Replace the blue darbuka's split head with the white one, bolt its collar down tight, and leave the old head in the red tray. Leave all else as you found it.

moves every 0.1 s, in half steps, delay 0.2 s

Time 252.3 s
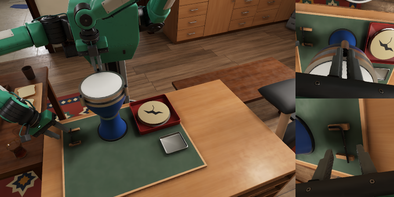C542 R400674387547587516418550472043e298601429 L444616424500600500599500514008e521530454

L494500503500612502500e551554473
L494500503500614502500
L494500503500614500500
L496502503502614500500e539552478
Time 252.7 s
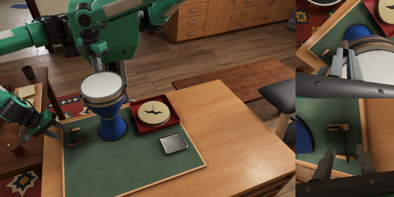C542 R400674387547587516418550472043e298601429 L444616424500600500577500437008e527541446

L496502503502612500500
L496502503500612502500
L496502503500614502500
L496502503502614500500e530550486
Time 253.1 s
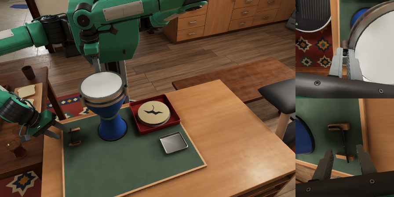C542 R399674387547587516418550472043e298600429 L444616424500600500506500400008e530551439

L496502503502614500500
L494502503500614500500
L496502503500614500500e527542492
L496502503500614500500
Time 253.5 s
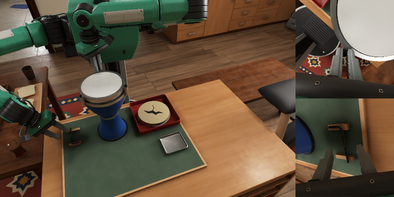C542 R400674387547587516418550472043e298600429 L444616424500600500438500422008e532561434

L496502503502612500500
L496502503502612500500
L496502503500610500500e521542495
L496502503500594500500
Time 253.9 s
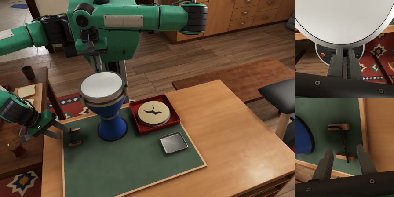C542 R400674387547587516418550472043e298601429 L444617424500600500400500503008e532569431

L496502503500566500510
L496502503500510500509
L496502503500456500500
L496500503502416500500e529474518
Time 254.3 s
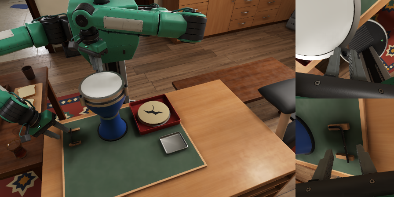C542 R400674387547587516418550472043e298601429 L444617424500600500418501557018e531576428

L496500501502394500500
L496500501500388500500
L498502500500386500500e528466526
L498500500500386500500
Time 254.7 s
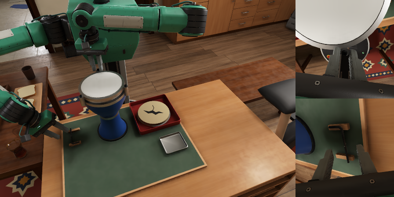C542 R400674387547587516418550472043e298600429 L444617425500600501400500498017e531571430

L496500501500386500500
L496500503500386500500
L498500500500386498500e522458529
L498500500500388498500
